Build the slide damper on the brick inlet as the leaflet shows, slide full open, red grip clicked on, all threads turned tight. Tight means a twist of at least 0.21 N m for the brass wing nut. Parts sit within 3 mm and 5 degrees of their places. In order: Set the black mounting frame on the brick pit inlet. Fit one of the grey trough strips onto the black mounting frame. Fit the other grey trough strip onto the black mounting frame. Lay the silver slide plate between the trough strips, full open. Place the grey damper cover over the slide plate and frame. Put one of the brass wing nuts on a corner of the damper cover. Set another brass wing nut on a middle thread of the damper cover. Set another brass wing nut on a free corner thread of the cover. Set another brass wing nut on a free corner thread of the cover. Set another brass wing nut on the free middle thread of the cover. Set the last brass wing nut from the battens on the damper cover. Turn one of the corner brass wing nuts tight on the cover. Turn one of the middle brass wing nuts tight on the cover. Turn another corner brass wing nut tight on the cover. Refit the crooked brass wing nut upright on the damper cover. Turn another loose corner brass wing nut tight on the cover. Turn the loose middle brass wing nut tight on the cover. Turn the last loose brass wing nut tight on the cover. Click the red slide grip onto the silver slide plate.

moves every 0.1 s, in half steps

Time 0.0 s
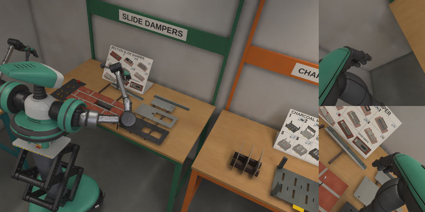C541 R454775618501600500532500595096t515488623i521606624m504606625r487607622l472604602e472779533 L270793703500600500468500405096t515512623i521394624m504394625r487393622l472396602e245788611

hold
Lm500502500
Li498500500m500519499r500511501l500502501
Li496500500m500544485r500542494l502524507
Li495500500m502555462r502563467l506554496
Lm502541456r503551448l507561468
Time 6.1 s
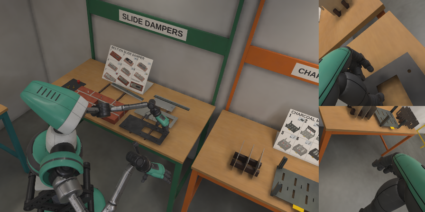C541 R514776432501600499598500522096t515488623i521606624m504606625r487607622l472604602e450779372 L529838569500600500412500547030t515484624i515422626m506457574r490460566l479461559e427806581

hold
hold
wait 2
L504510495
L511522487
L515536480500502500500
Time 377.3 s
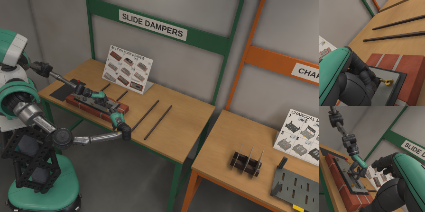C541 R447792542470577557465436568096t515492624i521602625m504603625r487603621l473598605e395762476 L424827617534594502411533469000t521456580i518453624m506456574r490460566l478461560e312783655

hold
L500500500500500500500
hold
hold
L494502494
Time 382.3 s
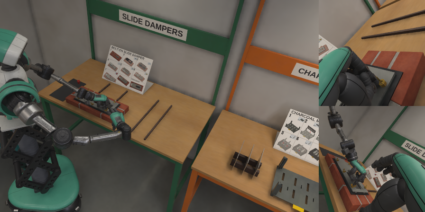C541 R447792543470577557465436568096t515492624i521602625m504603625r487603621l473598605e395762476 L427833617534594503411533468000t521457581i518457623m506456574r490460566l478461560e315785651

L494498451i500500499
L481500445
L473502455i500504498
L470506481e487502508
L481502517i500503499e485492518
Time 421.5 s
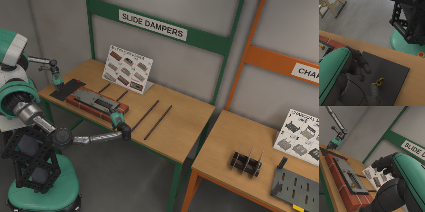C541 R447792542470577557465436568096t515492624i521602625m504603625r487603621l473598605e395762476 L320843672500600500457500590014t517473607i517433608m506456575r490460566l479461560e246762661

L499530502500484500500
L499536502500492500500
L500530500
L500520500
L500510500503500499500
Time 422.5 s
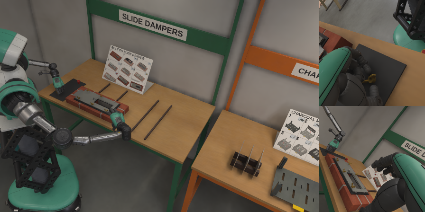C541 R447792542470577557465436568096t515492624i521602625m504603625r487603621l473598605e395762476 L320851673500600500449500586013t517473607i517433607m506456574r490460566l479461560e246767659

Lt500495500i500505500
hold
Li500505500
Lt500498500i500505500
Li500505500
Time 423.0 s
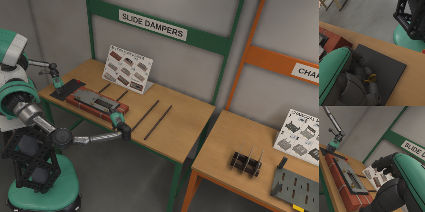C541 R447792542470577557465436568096t515492624i521602625m504603625r487603621l473598605e395762476 L320851673500600500449500586004t517468607i518440608m506457574r490460566l479461560e246767659

Lt500498500i500505500
Li500499500
Lt501499499i501502499m499500500r500500499
Lt501497498i501504498m500500497r500500497l500500498
L498500499t501496497i501505497
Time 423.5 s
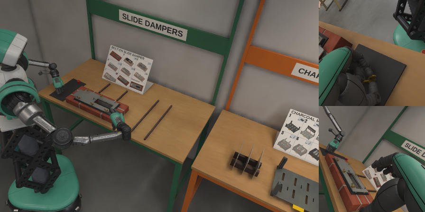C541 R447792542470577557465436568096t515492624i521602625m504603625r487603621l473598605e395762476 L320851673500600500449500586003t518467606i519442607m506456572r490460565l479461558e246767659

Lt500495498i500506498m500500497r500500497l501500497
Lm500500497r500500497
Li500504499m500500497r500500497l501499497
Li501504498m500500497r500500497
L500498500t501496498m500500497r500500497l500500498
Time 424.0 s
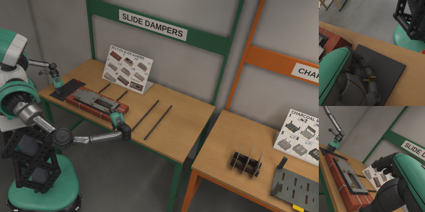C541 R447792542470577557465436568096t515492624i521602625m504603625r487603621l473598605e395762476 L320851673500600500449500586002t517466606i519443608m506456568r490460560l479460555e246767659

L500492500m500500497l500500498
L502484501m500500497r500499497l500500498
L503476499500498500500i501505498m500500497l500499498
L505466498500496500500t501496498m500499498
L511444493502490501500r499499499l500499499
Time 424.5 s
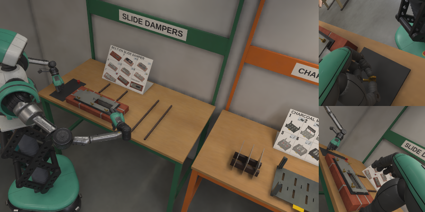C541 R447792542470577557465436568096t515492624i521602625m504603625r487603621l473598605e395762476 L321845672500600500447500585002t517466606i519443608m506456563r490459557l479460552e245764659

L520424490503482499500m500499499l500499499
L543420485504474499500
L566430480504468499500r500499499l500499499
L588454479505464498500
L600478481505464498500e539480539
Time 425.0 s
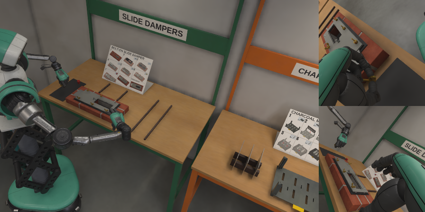C541 R447791542470577557465436568096t515492624i521602625m504603625r487603621l473598605e395762476 L337828668500600505427497568002t518466606i519443608m506455563r490458556l478458551e243760660

L606490482505466498500
L603494483505466498500e559498537
L603496483508464496500e559544514
L606496482508464496500e563576494
L609494478506464496500e574588483
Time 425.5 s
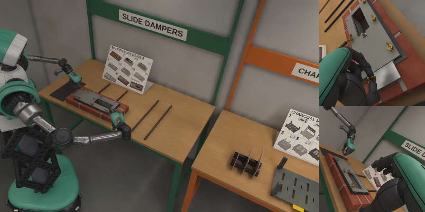C541 R447791542470577557465436568096t515492624i521602625m504603625r487603621l473598605e395762476 L364827664499599510409495541002t518466606i519443608m506455563r490458556l478458551e259765667

L610494477506464496500
L608498474507464498500
L608498474507466498500
L609498472508466496500
L608500470510464497500
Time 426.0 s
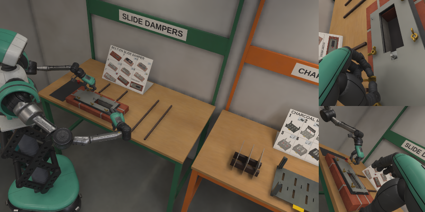C541 R447792542470577557465436568096t515492624i521602625m504603625r487603621l473598605e395762476 L393826658497599515401496510002t518466606i519443608m506455563r490458556l478458551e284784660

L605500466509464499500
L604500462507466498500
L604502457507466498500
L602504455509466499500
L599506452509466499500
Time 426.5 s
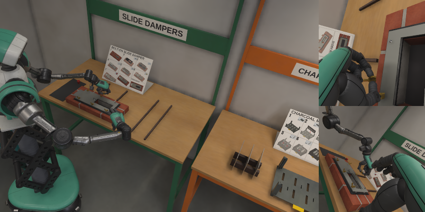C541 R447792542470577557465436568096t515492624i521602625m504603625r487603621l473598605e395762476 L420826648493598518403497477002t518466606i519443608m506455563r490458556l478458551e313789645

L598508449508466496500
L591512451507470498500
L581518456507474498500
L553526470507482498500
L522532484
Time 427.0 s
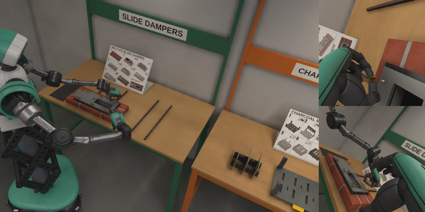C541 R447792542470577557465436568096t515492624i521602625m504603625r487603621l473598605e395762476 L439830638490597520410500456002t518466606i519443608m506455563r490458556l478458551e336782628

L503526497i500505496r500499500
L500510500500500500500
hold
hold
L497508501
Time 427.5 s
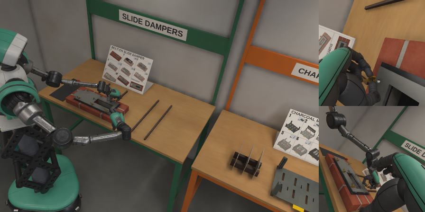C541 R447792542470577557465436568096t515492624i521602625m504603625r487603621l473598605e395762476 L439833638489597521411500455002t518466606i518443607m506455563r490457556l478458551e337781626

L496512501
L496510501
hold
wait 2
L499500502
L499502502
